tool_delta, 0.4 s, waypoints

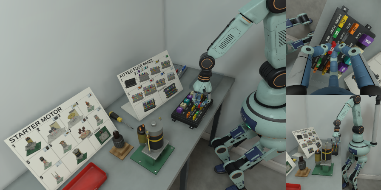R 251 678 769, -9 99 -12, -79 0 61, 1, tips 0 -13 145, 5 4 145, -4 4 145. Base. Camera 774, -6 60 79, 100 10 0

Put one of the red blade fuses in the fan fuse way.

R493498549499502506544t500532476i464479459m536478459 B500500500
